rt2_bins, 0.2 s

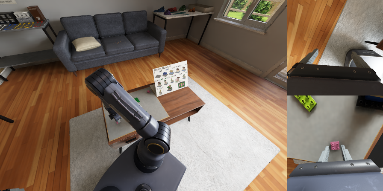R 437 -184 470, 0 0 -100, -99 13 0, 38. L 421 438 597, 0 0 -100, 0 -100 0, 110. Base. Head -49 50. Camera 23 -56 1244, 42 -48 -77, -75 -66 0

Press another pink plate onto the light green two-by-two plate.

0 128 129 118 128 128 128 166 128 128 128 128 128 128 0 128 128 128 128 128
